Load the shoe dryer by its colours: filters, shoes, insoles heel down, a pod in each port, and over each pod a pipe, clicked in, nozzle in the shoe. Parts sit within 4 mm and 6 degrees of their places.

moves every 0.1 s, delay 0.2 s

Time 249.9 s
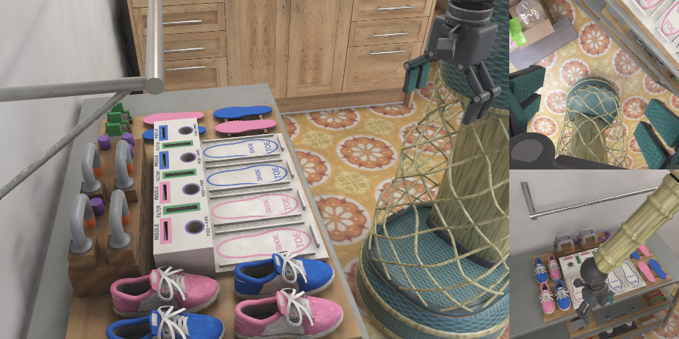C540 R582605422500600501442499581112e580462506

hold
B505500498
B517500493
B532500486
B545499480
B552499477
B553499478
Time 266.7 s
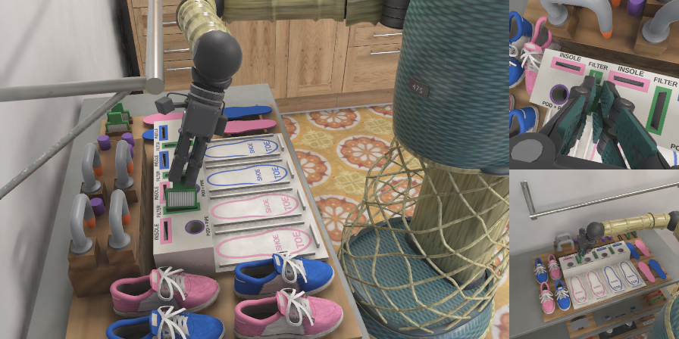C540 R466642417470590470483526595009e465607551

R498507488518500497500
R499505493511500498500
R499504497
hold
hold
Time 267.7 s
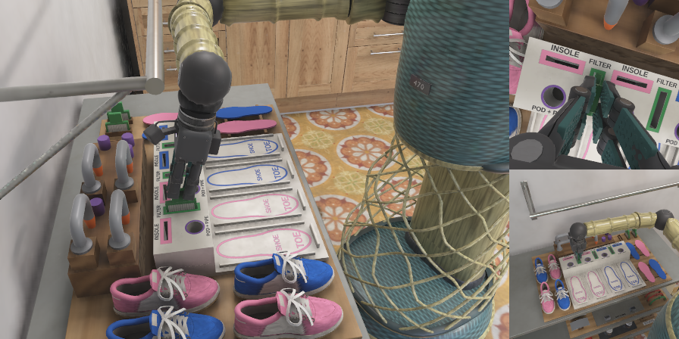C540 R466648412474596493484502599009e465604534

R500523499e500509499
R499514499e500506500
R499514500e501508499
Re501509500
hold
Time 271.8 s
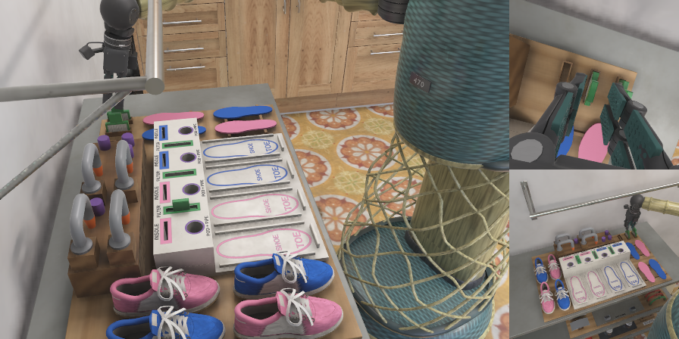C540 R408653508475597496482500598030e483604614

hold
R500510499
R500520499500501501500
R500524500
R500520500
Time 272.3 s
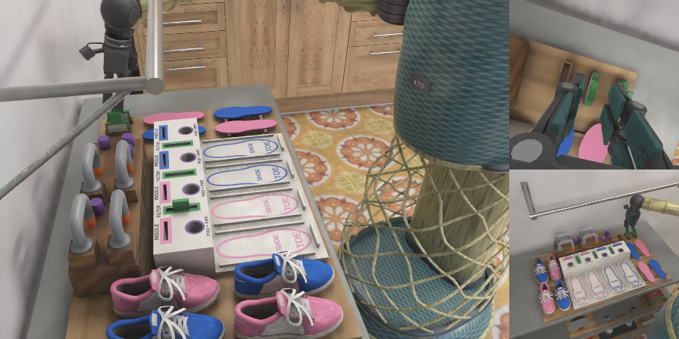C540 R408657507475597496483500599030e483605614

R500512500
hold
hold
R501499500500500500470
hold
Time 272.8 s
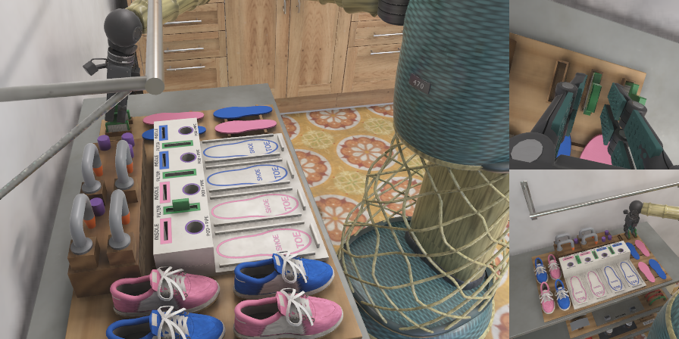C540 R408663508474597496483500599030e483606614

hold
hold
hold
hold
R501488498e500499500
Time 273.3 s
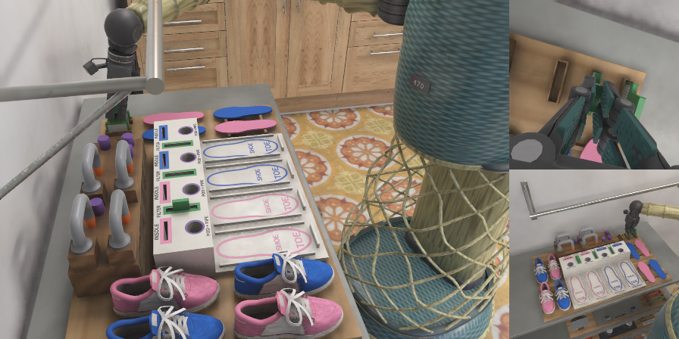C540 R408663508474597496483500599009e483606614

R504476496499500501500e500497500
R513469486497500503500e501494502
R523469476494500506500e501494502
R529471470493500507500e501495502
R531473468492500507500e501497502
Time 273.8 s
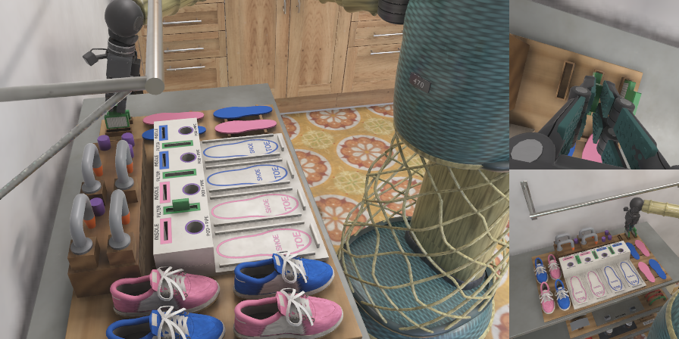C540 R411653504471595492483503599009e484604615

R531475467492501506500e499496499
R532477465492500506500e497498495
R533479465493500505500e495499492
R534483465494500503500e493499488
R534488464495499500500e489499482
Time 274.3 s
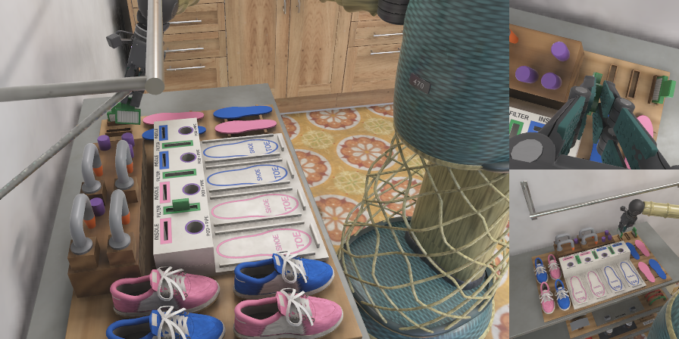C540 R428639486459589479483515597009e483603613

R533493461496499498500e487500477
R532499460496499496500e485503473
R531499459496499495500e485502469
R533504458497498495500e485505467
R531503459497498495500e486503467
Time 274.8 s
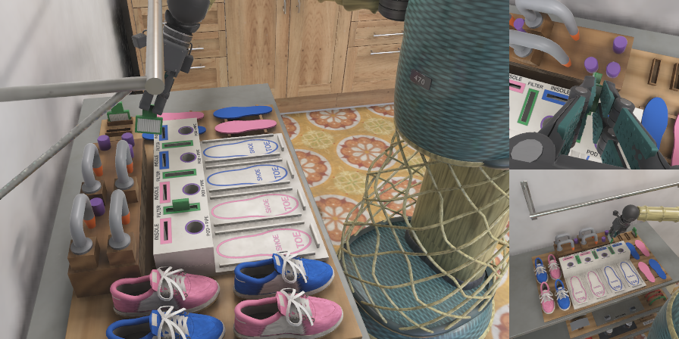C540 R446635466461588471482524596009e476604600

R525505466497498496500e490504473
R519506475498499497500e493506480
R510503487
R504503495
hold
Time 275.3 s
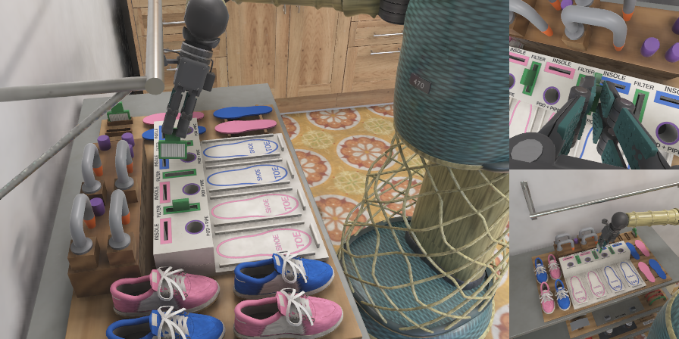C540 R460637449468589467482529594009e471605586

hold
R501502496
R503505492
R504506491
R503505492
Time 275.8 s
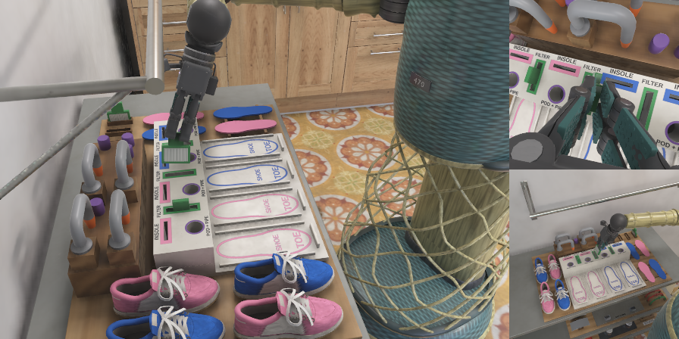C540 R460638447468589466482529594009e470606584

R502505495
R501505498
R501504501
R502502501501500499500
R501502496508500498500e495499482
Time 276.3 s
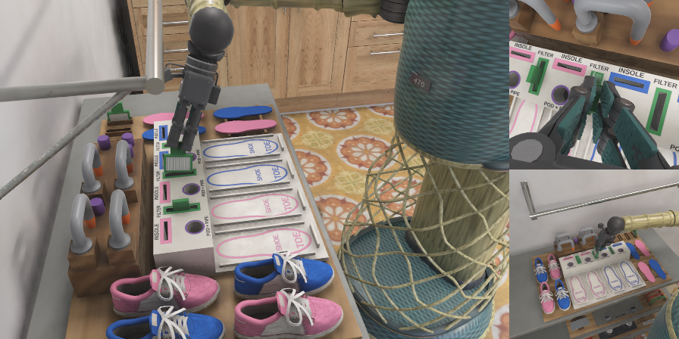C540 R461641444468589466482529594009e470607583

R499503490515500497500
R498507487518500496500
R498507488518500496500
R499504493511500498500
R499502497
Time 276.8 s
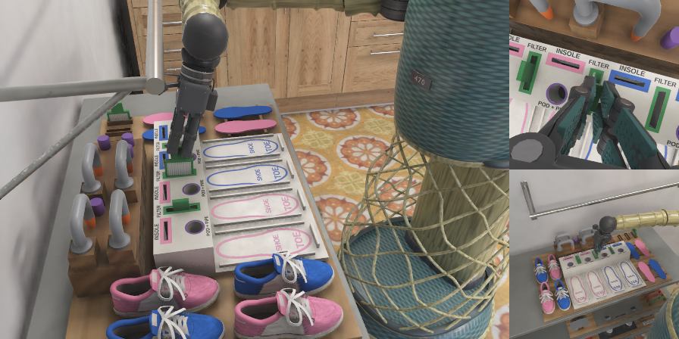C540 R461644441473595486483510598009e466603566

R499502500500500500500
hold
R500503500
R500509499501500500500
R500516499501500500500
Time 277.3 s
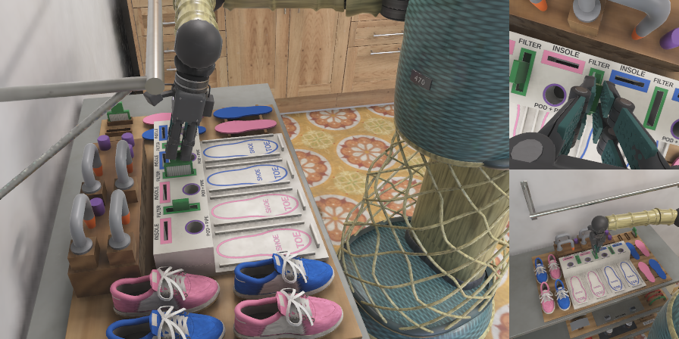C540 R461644440474596493483503599009e466602563

R499521499501500500500
R500523499501500500500e500511497
R500522499502500499500e500511497
R499519499e500510496
R499514499
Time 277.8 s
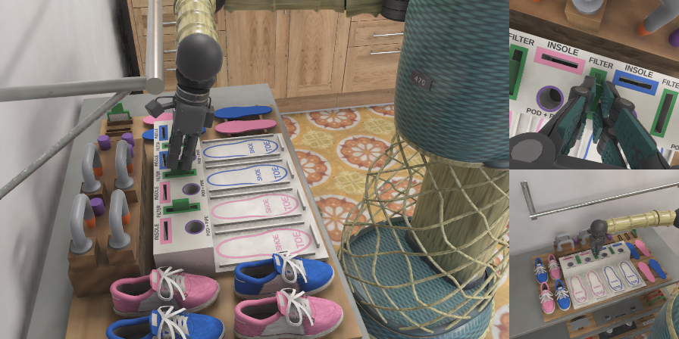C540 R461652439474596495483501599009e466605561

hold
hold
R499507500
R499501500501500499516
R499500500
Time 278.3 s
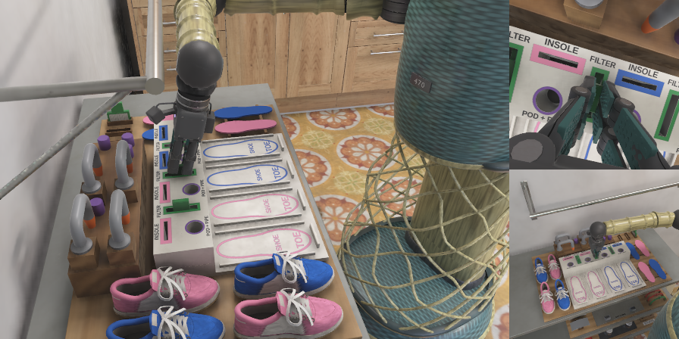C540 R461653439474596495483500599009e465605561

hold
R501498500
hold
hold
hold
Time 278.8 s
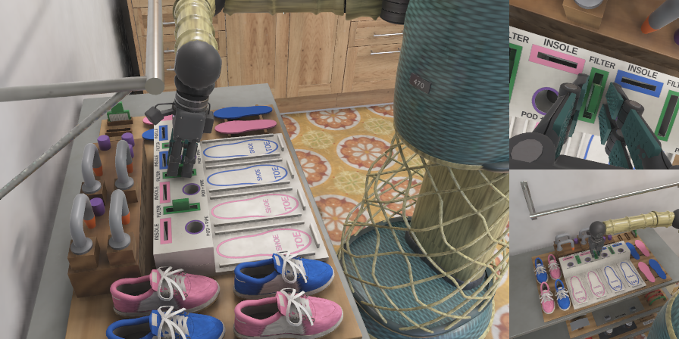C540 R461653439475597496483499599025e465604561

R500488500e500498499
R499477502
R491474513499500500500
R482480527499500500505e504491528
R474489539e507497539
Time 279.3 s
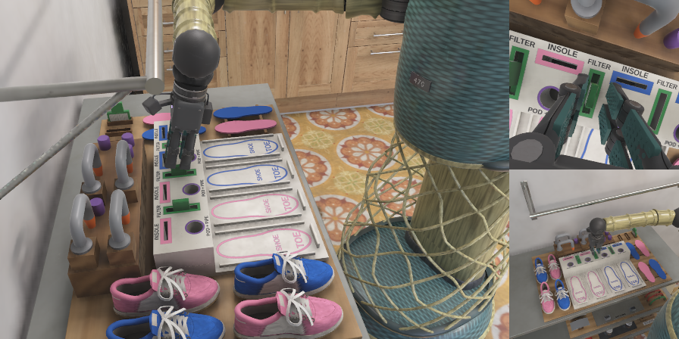C540 R459645441475597496483500599025e466601563

R472499544e509501541
R470503546e511501543
R471506546
R471506545
R471506545
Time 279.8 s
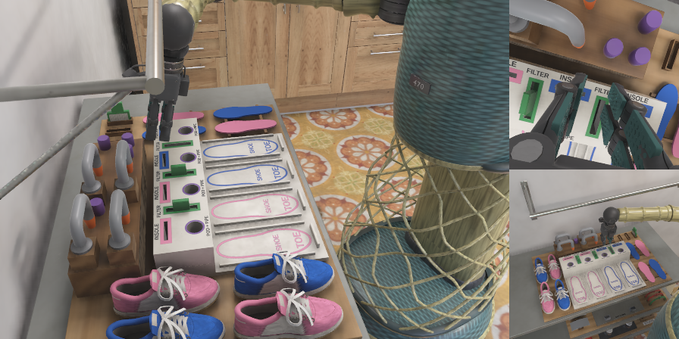C540 R443644464475597495483501599030e471601586

R471506545
R470506545
R471507545
R471506545
R471506545500500501500
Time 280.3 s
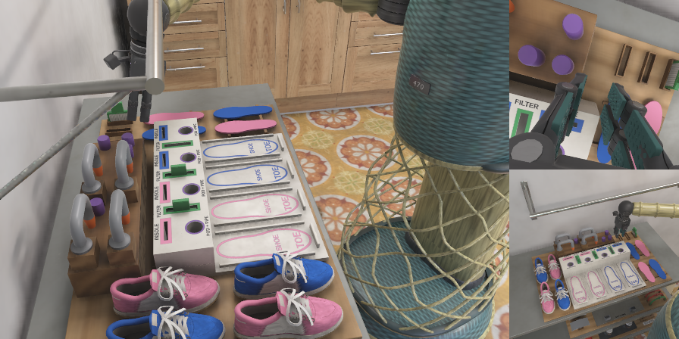C540 R427648489475597495483500598030e479599606

R470506545
R470506545
R472506544
R476505537
R482504528
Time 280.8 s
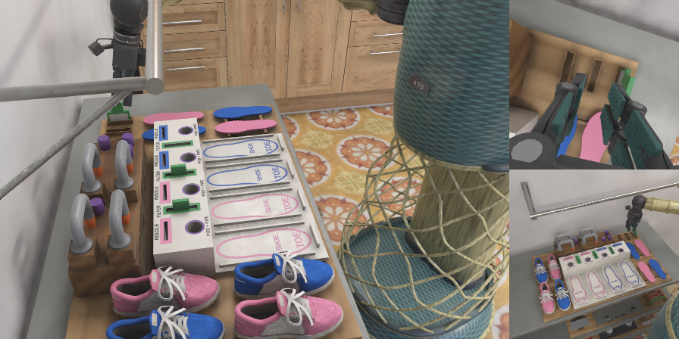C540 R410651513475597495483500598030e487598619

R490502516
hold
hold
R500499499
R500501499
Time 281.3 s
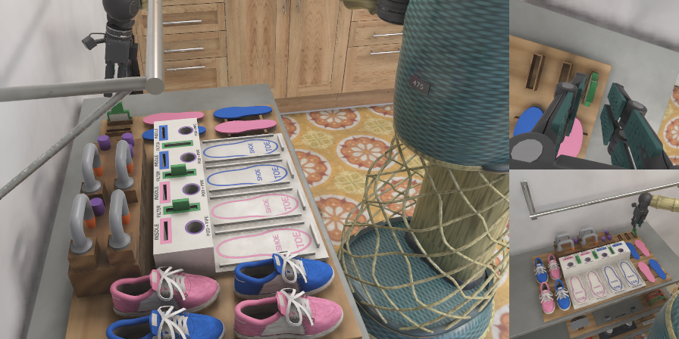C540 R405653521475597495483500598030e489598622

R500509499
R501518499
R501523499
R501521499
R500512499
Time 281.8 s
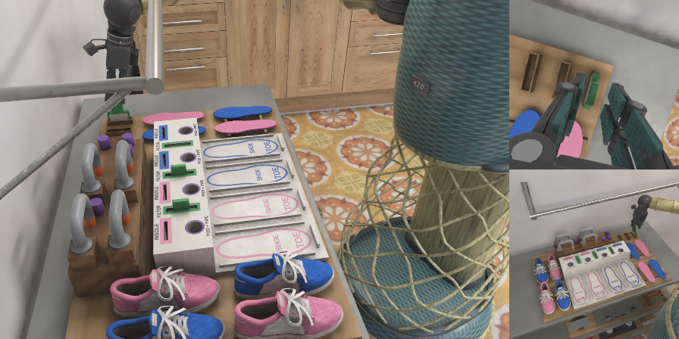C540 R405659521475597496483500598030e489599622

hold
hold
R501499500500500500470
hold
hold
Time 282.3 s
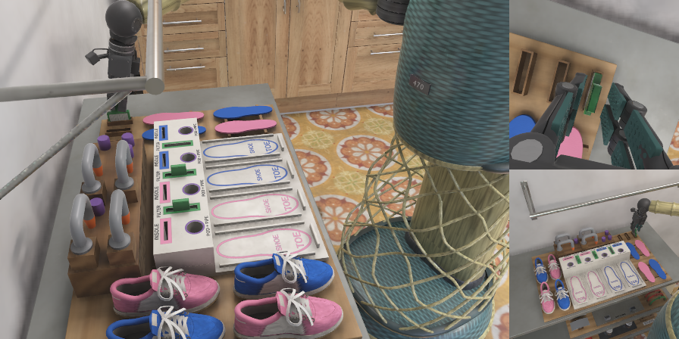C540 R405663521475597495483500598029e488600622

hold
hold
hold
R502488499
R505477497499499501500
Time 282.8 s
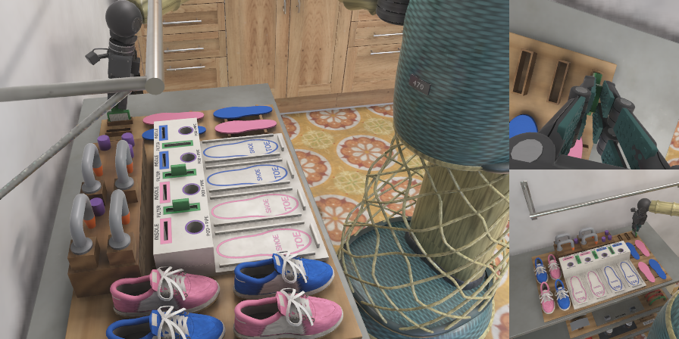C540 R405663521475597495483500598009e489600622

R516471488497499502500e504497506
R529471480495500503500e506499508
R535474476494500503500
R537476474493499503500
R539478473493499503500
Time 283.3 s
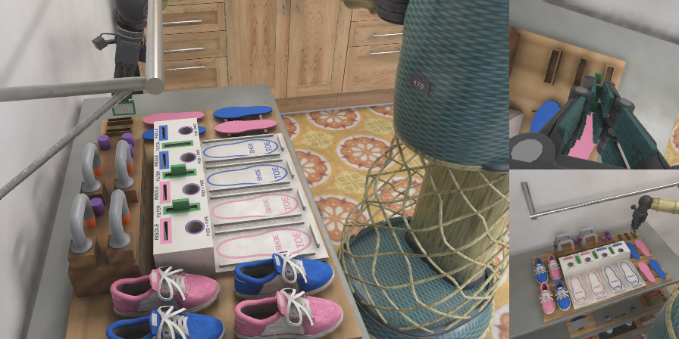C540 R415649514471595489482506598009e491598625

R539478473493500503500
R538478472493500503500e501499501
R536480470493499502500
R534486466494499500500
R533491461494500498500
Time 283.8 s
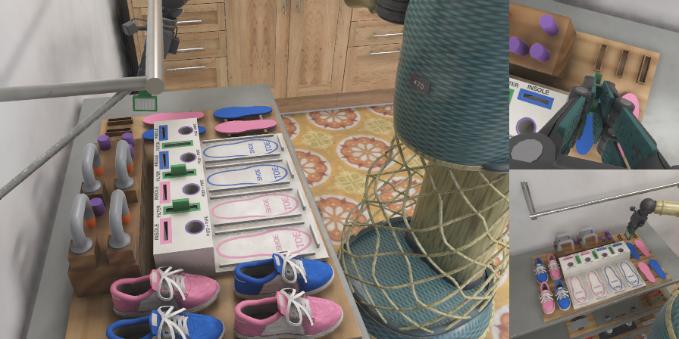C540 R436638499465591477480517596009e492596627

R531497459494500497500e485500479
R529501459494500497500e484503477
R524504465495500498500
R519505474497500499500
R510503486498500499500
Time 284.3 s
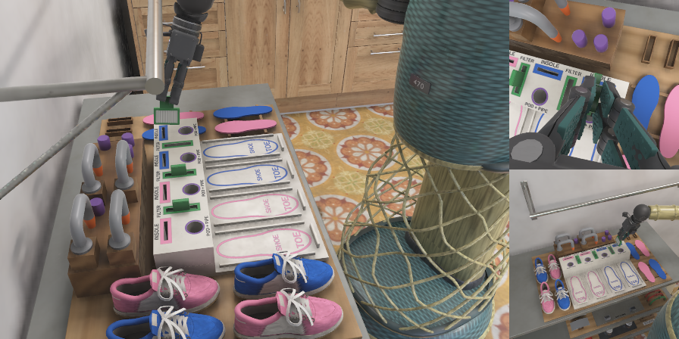C540 R452636479468589468481528594009e485595617

hold
hold
hold
R503502495
R504505491501500500500
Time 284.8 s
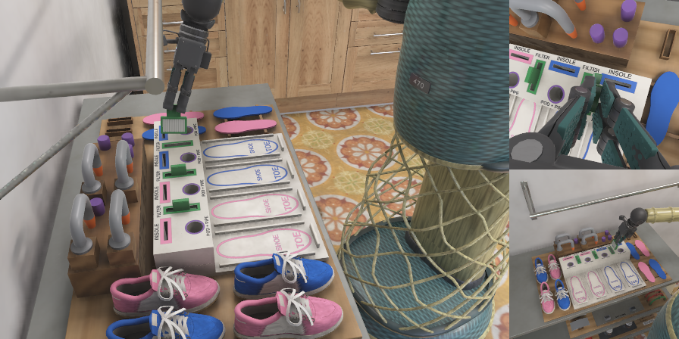C540 R455637476469589466482530594009e484595615

R504507490
R504507491
R503506494
R501505498
R501503501
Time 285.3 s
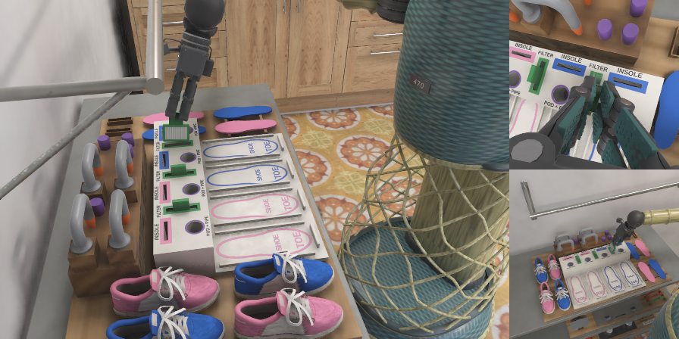C540 R456641472469589467482529594009e481596610

R502502501502500500500
R501503496508500499500
R499504490515500497500e482494466
R497507487519500496500e478494454
R498507488518500497500
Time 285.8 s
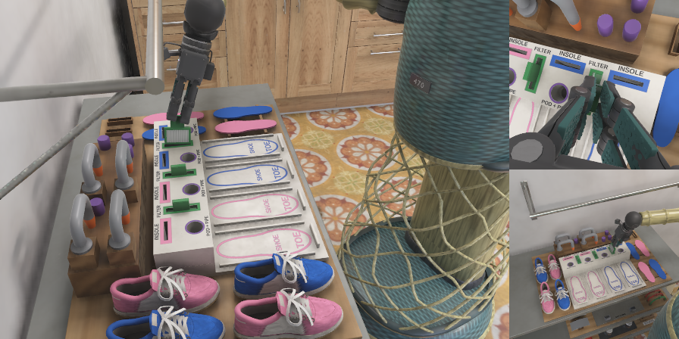C540 R456642470471593477482519597009e478594603

R499503493511500499500
R500503497
hold
hold
R500509499501500499500
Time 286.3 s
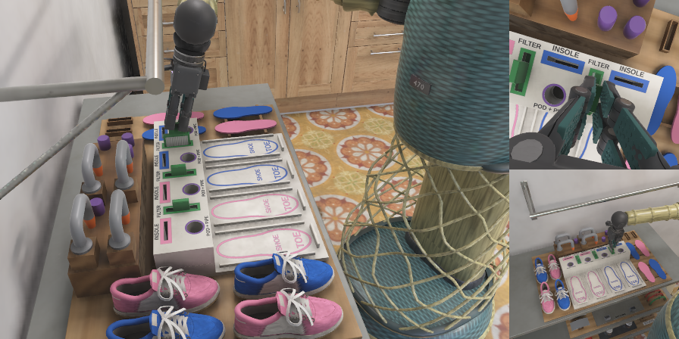C540 R456644467474596493482502598009e473592591

R500517499
R500521499501500500500
R500522499501500500500
R500521499502500499500e498510496
R500519499
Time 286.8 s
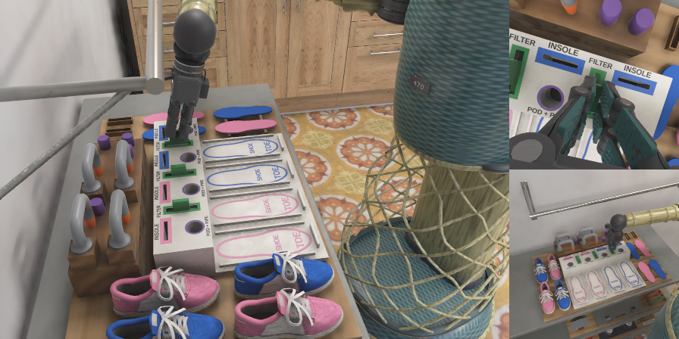C540 R456651466474596495482501598009e472594589

R500515499
hold
hold
R500507500
R500501501500500499516
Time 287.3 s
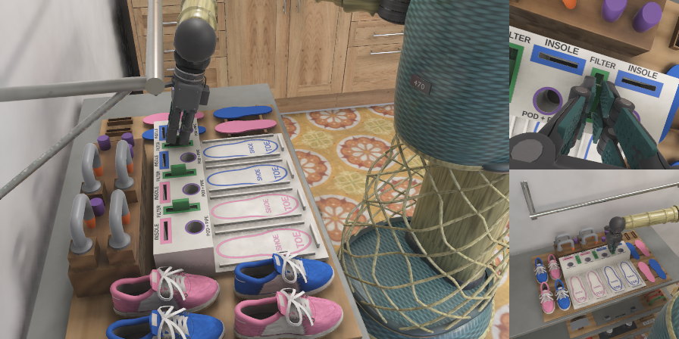C540 R456653466474596496482499598009e471595588

R500500501
R500499500
hold
R500499499
hold
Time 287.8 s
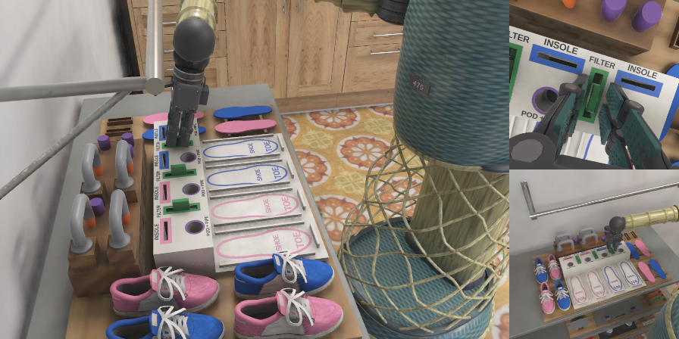C540 R456652466475597496482499598025e472594588

hold
hold
R501488500e500499499
R502477497
R508476485500500499500
R516483470501500497539
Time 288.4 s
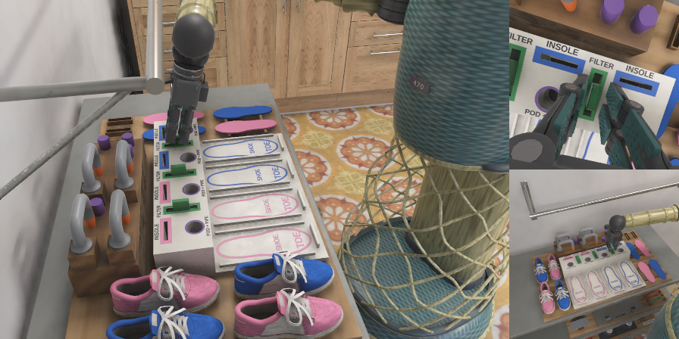C540 R456648466475597496482500598025e471593588

R521492459501500497500e489494457
R524500453501500496500e488502451
R525504452501500496500e489504450
R525505452500500496500e492501449
R526508452500500496500e494504451
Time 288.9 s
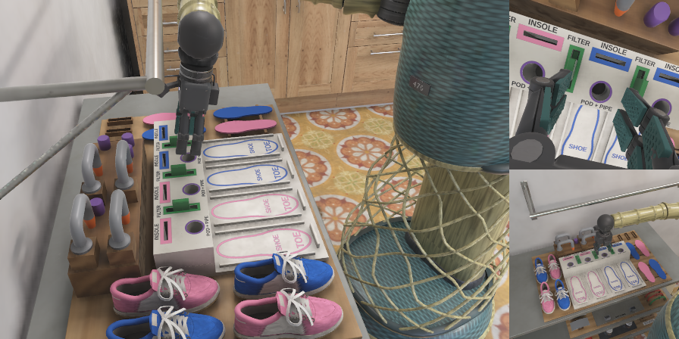C540 R467644445481598497482499598064e466590566

R525506452500500496500e497503448
R525506453500500496500e499502449
R526507453500500496500e501504449
R525505452500500496500e503503449
R526508453500500496500e505507449
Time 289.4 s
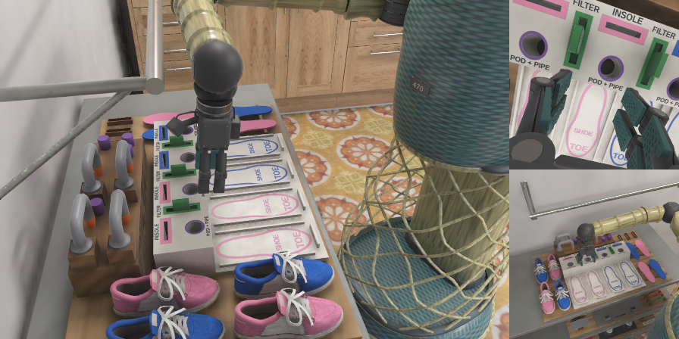C540 R481647419489599499483499598064e465592538

R524507453500500496500e507507450
R524507453500500496500e509509450
R526507452500500496500e511510451
R525507453499500497500e513508452
R521506460499499497500e512505462
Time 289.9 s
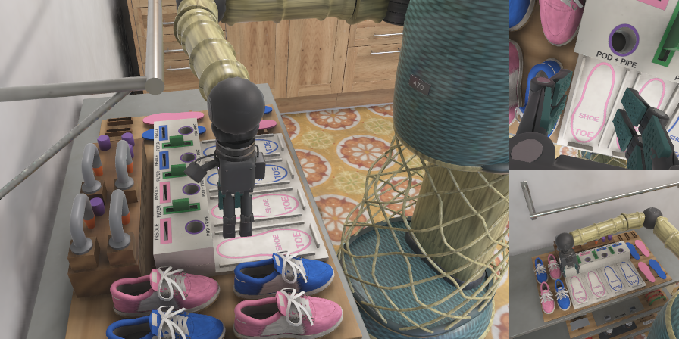C540 R495651393497600500483499598064e470596510

R515504470e510503472
R508501484499500499500e506503483
hold
R500499500
R500501501500500500500
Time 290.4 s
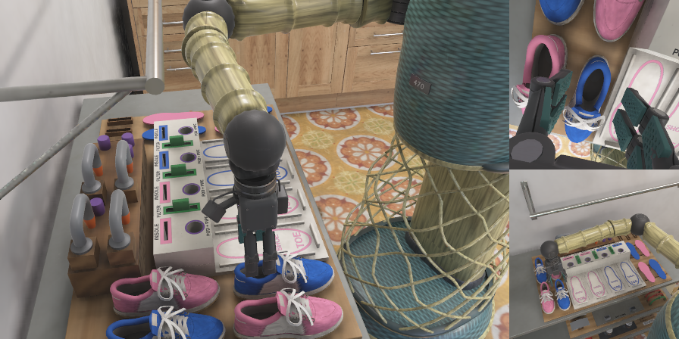C540 R502653380500600500482500598064e474598497

R500502500
R500509500
R500516500500501500500
R500522500
R500524500500501500500e500516501
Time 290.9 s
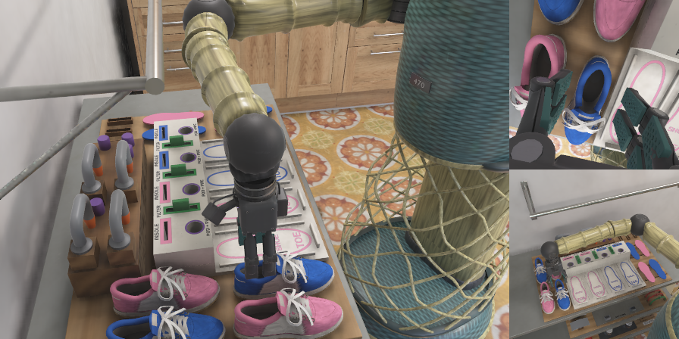C540 R502657380500600500483500599064e474599497

R501523501e500516501
R500518500e500512502
R500510500
hold
hold
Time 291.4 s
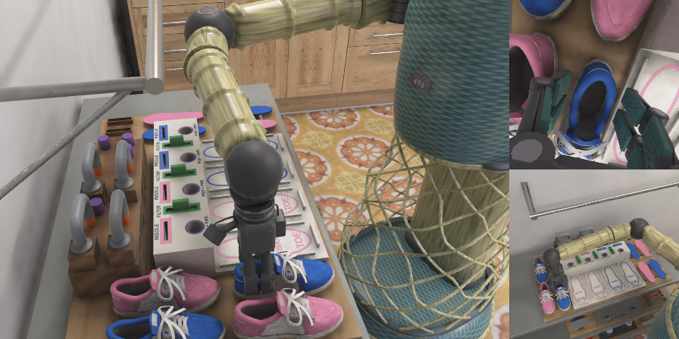C540 R502667380500600500484500599064e475605497

R500500500500500500475
R500500500
hold
hold
hold
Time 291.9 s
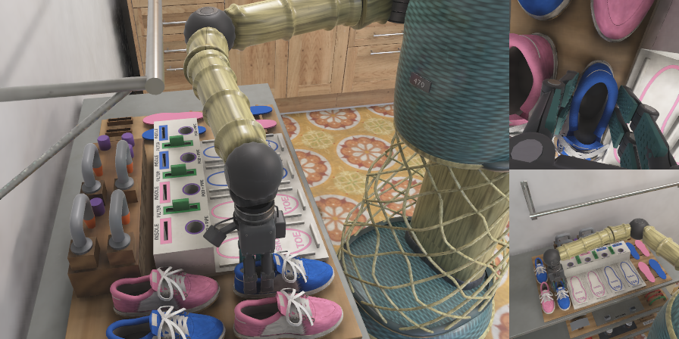C540 R502667380500600500484500599046e475605497

hold
R500489500
R500477502500500500495
R498472514e494486515
R496475528e490490527
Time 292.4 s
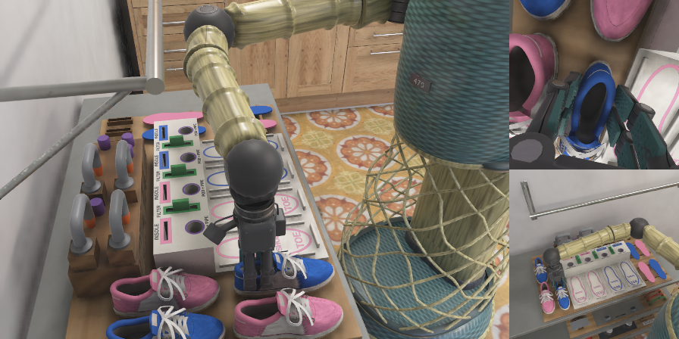C540 R502663380500600500484500599043e474602497

R492484541e487494539
R491492549e487498546
R491498553e487500552
R491499553e489499553
R491500554501499499500e492501553
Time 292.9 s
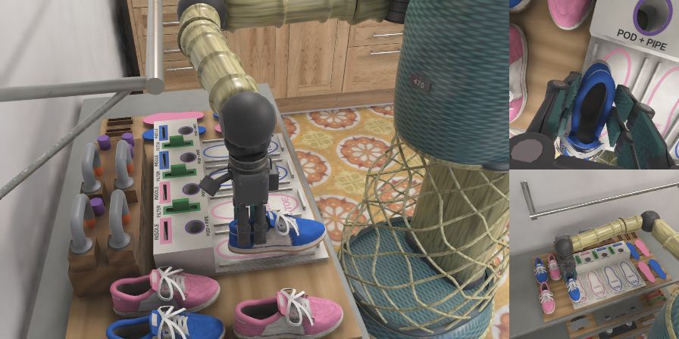C540 R498656402499600499484500599043e468599519

R491500553e494501554
R491500553e496501554
R490500553e499500554
R490501553e502502554
R491501553e504501555
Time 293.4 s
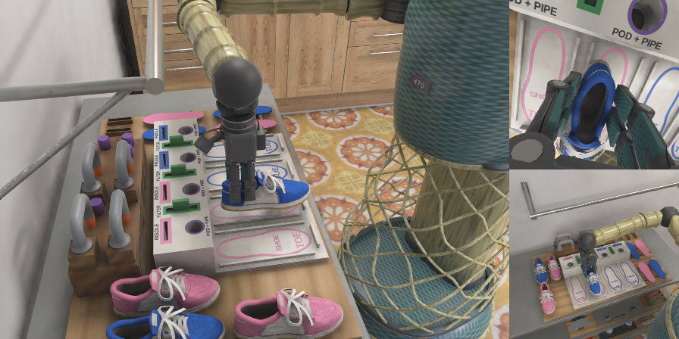C540 R492656431499600500483500598043e465599548

R491501553500500499500e507501557
R491500553e510502555
R490500553e512500556
R489502553501500499500e515498555
R487503551e517500553
